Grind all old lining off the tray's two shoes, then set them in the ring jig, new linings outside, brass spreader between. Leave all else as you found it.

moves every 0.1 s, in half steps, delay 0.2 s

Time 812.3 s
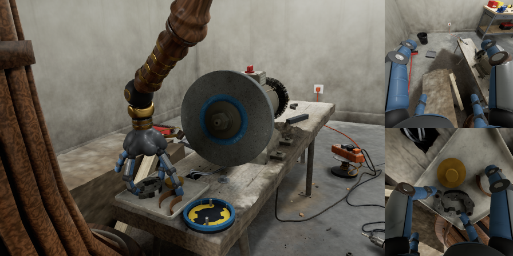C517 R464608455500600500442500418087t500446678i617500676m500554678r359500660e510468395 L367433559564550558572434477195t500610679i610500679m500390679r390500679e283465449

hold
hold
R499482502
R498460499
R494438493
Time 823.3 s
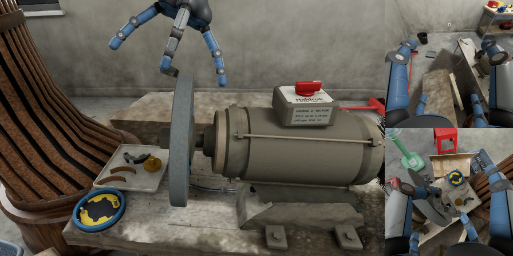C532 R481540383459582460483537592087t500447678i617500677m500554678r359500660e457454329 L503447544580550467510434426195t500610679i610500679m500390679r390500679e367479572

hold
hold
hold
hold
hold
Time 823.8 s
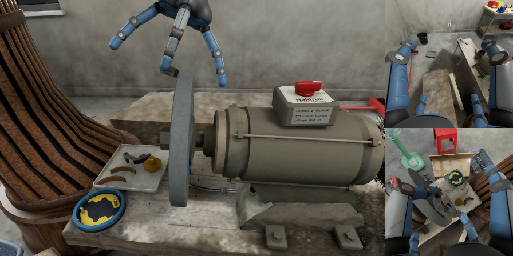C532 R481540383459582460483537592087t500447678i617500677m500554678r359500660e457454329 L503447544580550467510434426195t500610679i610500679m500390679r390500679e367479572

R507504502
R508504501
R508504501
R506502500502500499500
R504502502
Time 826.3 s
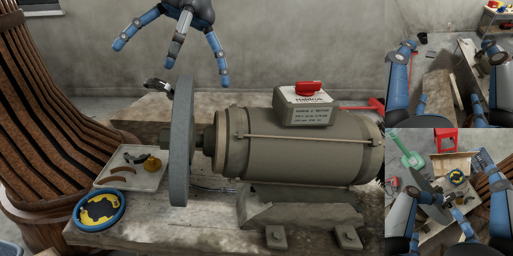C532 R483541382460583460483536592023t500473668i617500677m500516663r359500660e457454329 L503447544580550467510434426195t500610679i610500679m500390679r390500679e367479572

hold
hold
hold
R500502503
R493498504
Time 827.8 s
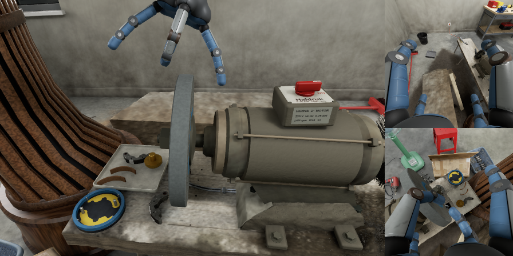C532 R480540383460583460483536592019t500474668i617500677m500513661r359500660e456454328 L503447544580550467510434426195t500610679i610500679m500390679r390500679e367479572

hold
hold
hold
hold
hold
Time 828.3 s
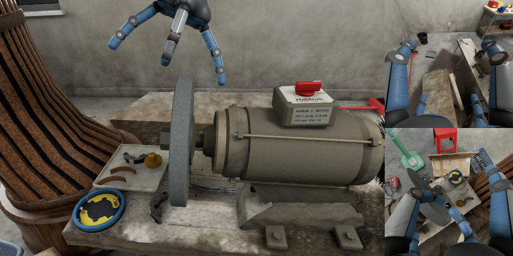C532 R480540383460583460483536592019t500474668i617500677m500513661r359500660e456454328 L503447544580550467510434426195t500610679i610500679m500390679r390500679e367479572

hold
hold
hold
hold
hold
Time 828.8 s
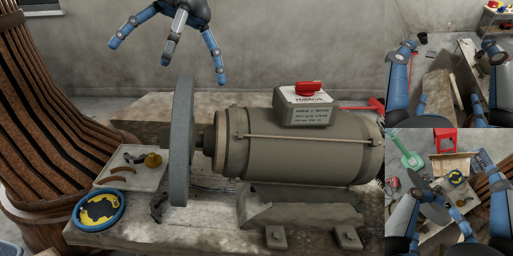C532 R480540383460583460483536592019t500474668i617500677m500513661r359500660e456454328 L503447544580550467510434426195t500610679i610500679m500390679r390500679e367479572

hold
hold
hold
hold
hold
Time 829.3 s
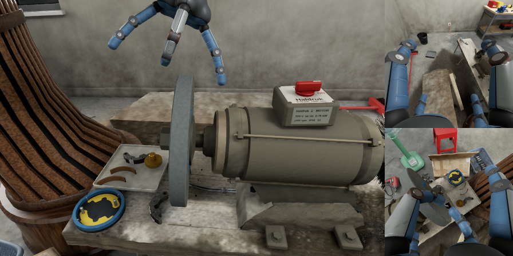C532 R480540383460583460483536592019t500474668i617500677m500513661r359500660e456454328 L503447544580550467510434426195t500610679i610500679m500390679r390500679e367479572

hold
hold
hold
hold
hold
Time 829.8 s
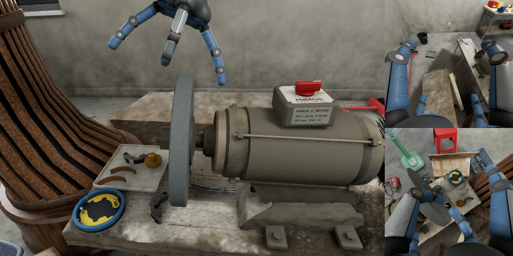C532 R480540383460583460483536592019t500474668i617500677m500513661r359500660e456454328 L503447544580550467510434426195t500610679i610500679m500390679r390500679e367479572

hold
hold
hold
hold
hold
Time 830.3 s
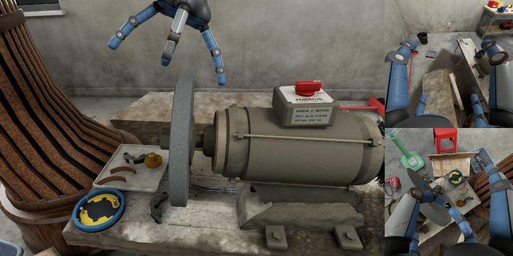C532 R480540383460583460483536592019t500474668i617500677m500513661r359500660e456454328 L503447544580550467510434426195t500610679i610500679m500390679r390500679e367479572

hold
hold
hold
hold
hold
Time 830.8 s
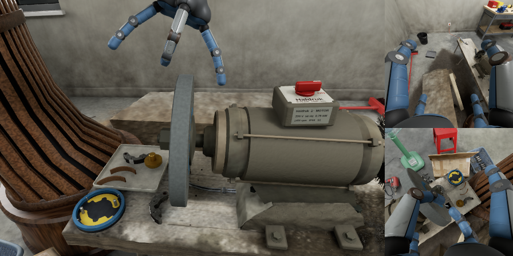C532 R480540383460583460483536592019t500474668i617500677m500513661r359500660e456454328 L503447544580550467510434426195t500610679i610500679m500390679r390500679e367479572

hold
hold
hold
hold
hold
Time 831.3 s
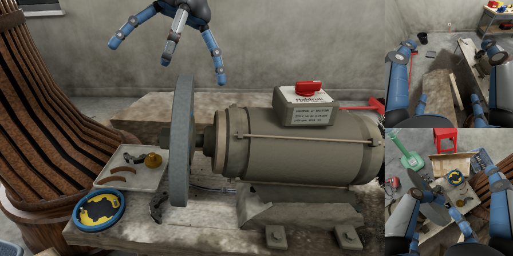C532 R480540383460583460483536592019t500474668i617500677m500513661r359500660e456454328 L503447544580550467510434426195t500610679i610500679m500390679r390500679e367479572

hold
hold
hold
hold
hold
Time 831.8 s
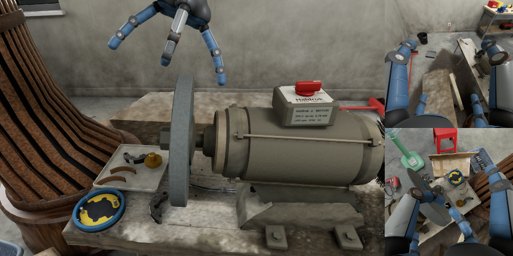C532 R480540383460583460483536592019t500474668i617500677m500513661r359500660e456454328 L503447544580550467510434426195t500610679i610500679m500390679r390500679e367479572

hold
hold
hold
hold
hold
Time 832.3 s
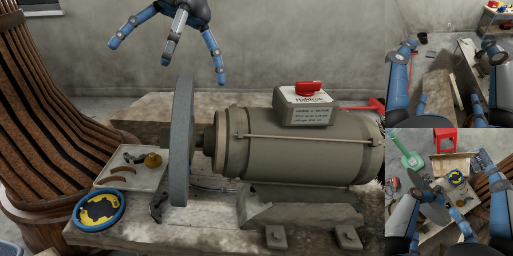C532 R480540383460583460483536592019t500474668i617500677m500513661r359500660e456454328 L503447544580550467510434426195t500610679i610500679m500390679r390500679e367479572

hold
hold
hold
hold
hold
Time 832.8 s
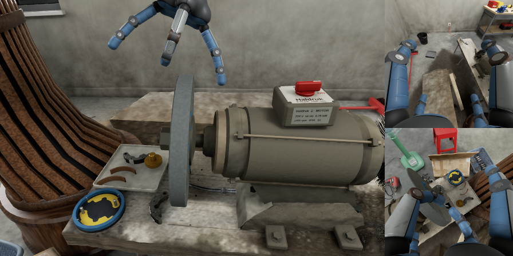C532 R480540383460583460483536592019t500474668i617500677m500513661r359500660e456454328 L503447544580550467510434426195t500610679i610500679m500390679r390500679e367479572

hold
hold
hold
hold
hold
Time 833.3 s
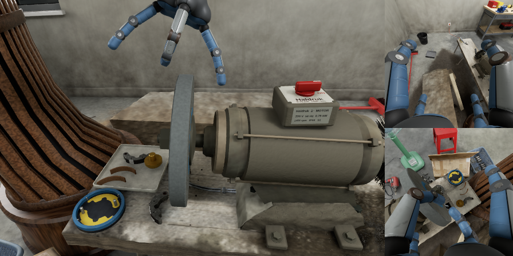C532 R480540383460583460483536592019t500474668i617500677m500513661r359500660e456454328 L503447544580550467510434426195t500610679i610500679m500390679r390500679e367479572

hold
hold
hold
hold
hold
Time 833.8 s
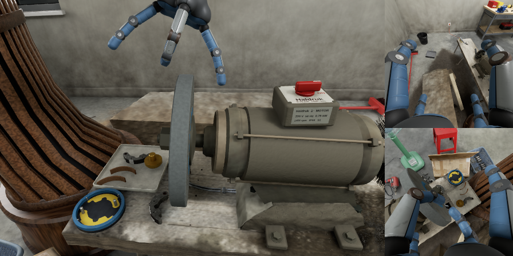C532 R480540383460583460483536592019t500474668i617500677m500513661r359500660e456454328 L503447544580550467510434426195t500610679i610500679m500390679r390500679e367479572

hold
hold
hold
hold
hold
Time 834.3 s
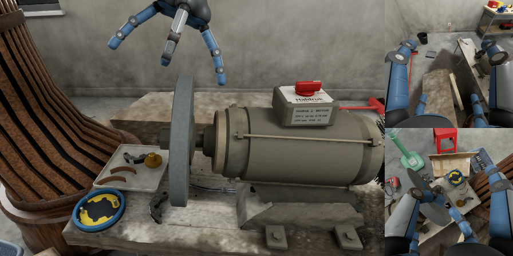C532 R480540383460583460483536592019t500474668i617500677m500513661r359500660e456454328 L503447544580550467510434426195t500610679i610500679m500390679r390500679e367479572

hold
hold
hold
hold
hold
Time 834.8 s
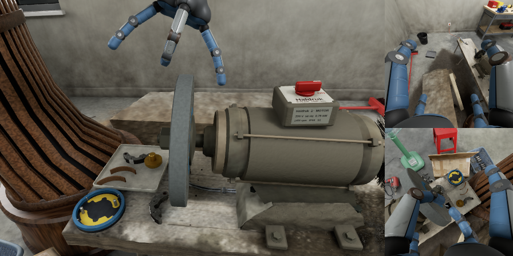C532 R480540383460583460483536592019t500474668i617500677m500513661r359500660e456454328 L503447544580550467510434426195t500610679i610500679m500390679r390500679e367479572

R510488484498526476500t500469512i529500481m500523518r495500497
R516472466497554450500t500435511m500518518
R518466456499568443500t500443508m500511514
R522468461502570446500t500464500m500496504
R529472463504572452500t500487498m500490500
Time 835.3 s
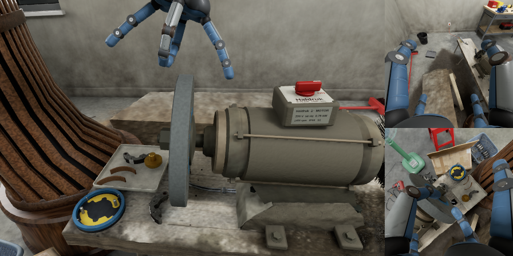C532 R483536378471590468516537591079t500431681i642500661m500530677r355500657e440454319 L503447543580550467510434426195t500610679i610500679m500390679r390500679e367479572

R533474464508572457500t500495499m500494500
R540478464510574460500t500504499m500495499e390522494 L503504503
R546480464513576466500t500511500
R554484467515578471500t500516500
R562488471515580474500t500517500
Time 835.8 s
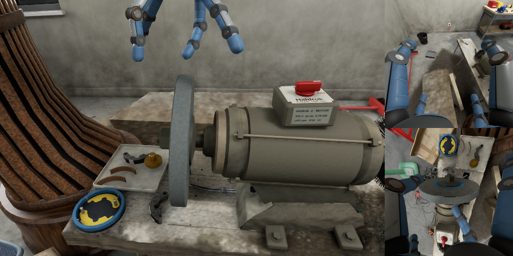C532 R493529368496599486582511556090t500412679i646500658m500522679r354500657e412462316 L503446544580550467510434426195t500610679i610500679m500390679r390500679e367479572

R573492475514580480500t500513500e475552558
R584498478515580487500t500512500e511550562
R595506485513574494500t500512500e546542561
R599514492508568501500t500512500e573524546
R598518498505564503500t500512500e587492510
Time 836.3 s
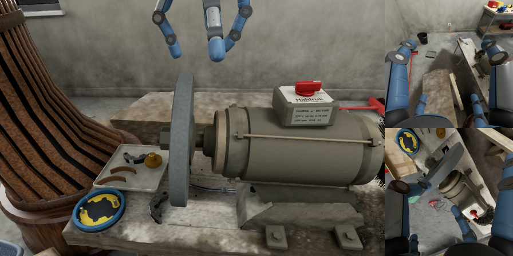C532 R512526361509600499598491482067t500434679i646500658m500521679r354500657e412476333 L503447544580550467510434426195t500610679i610500679m500390679r390500679e367479572

R597518499501560504500t500512500e594462478
R595516498501558504500t500512500e598446467
R601516498502560506500t500512500e606434470
R609518499502566506500t500512500e617424477
R595514501501556504500t500512500e599432487
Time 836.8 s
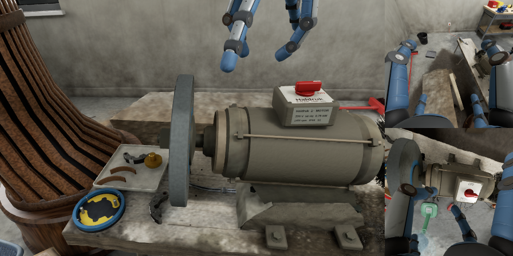C532 R538530358503600500571498429048t500453679i646500658m500521679r354500657e440466330 L503447543580550467510434426195t500610679i610500679m500390679r390500679e367479572

R552506503500528500500t500513500e547464494
Rt500513500
Rt500513500
Rt500505497i499500501m500492496r501500501
Rt500502499i500500499m499500500r499500500
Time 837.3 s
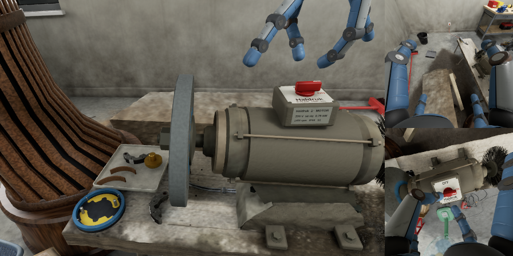C532 R553532358500600500544500410027t500474679i646500658m500521679r354500657e454457329 L503446544580550467510434426195t500610679i610500679m500390679r390500679e367479572

Rt500503499i499500500m500498499r500500501
R503504503t500512496i497500502m500489494r504500504
Rt500520490i496500503m500475484r507500506
Rt500499502i505500495m500505503r500500499
Ri505500496m500513507r497500497
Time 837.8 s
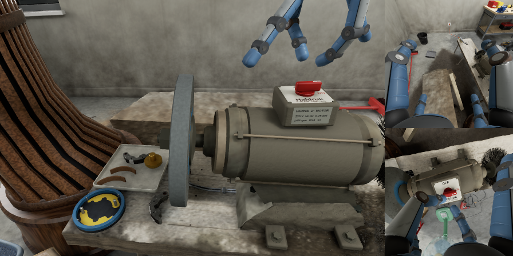C532 R553532358500600500545500411009t500484676i640500663m500513674r356500659e454457329 L503447544580550467510434426195t500610679i610500679m500390679r390500679e367479572

Ri506500495
hold
Ri505500495
hold
hold
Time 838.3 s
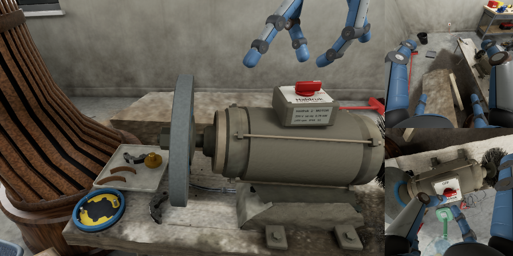C532 R553532358500600500545500411021t500479679i642500661m500520678r354500657e454457329 L503447544580550467510434426195t500610679i610500679m500390679r390500679e367479572

hold
hold
hold
hold
hold
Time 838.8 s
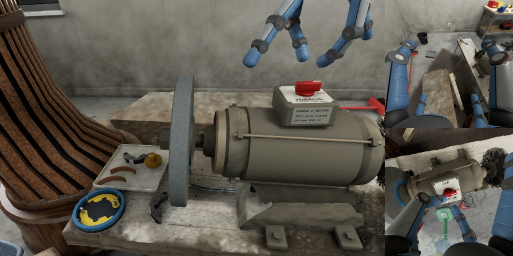C532 R553532358500600500545500411021t500479679i646500657m500520678r354500657e454457329 L503447544580550467510434426195t500610679i610500679m500390679r390500679e367479572

hold
hold
hold
hold
hold
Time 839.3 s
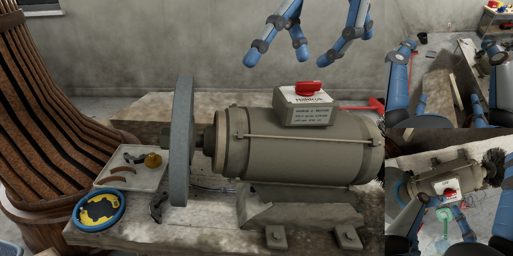C532 R553532358500600500545500411021t500479679i646500657m500520678r354500657e454457329 L503447544580550467510434426195t500610679i610500679m500390679r390500679e367479572

hold
hold
hold
hold
hold
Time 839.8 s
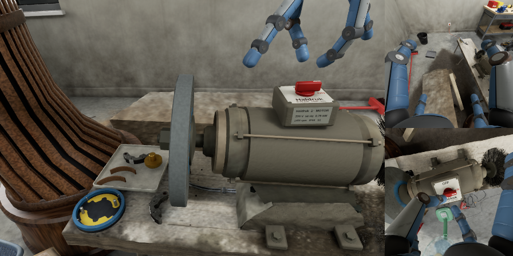C532 R553532358500600500545500411021t500479679i646500657m500520678r354500657e454457329 L503447544580550467510434426195t500610679i610500679m500390679r390500679e367479572

hold
hold
hold
hold
hold
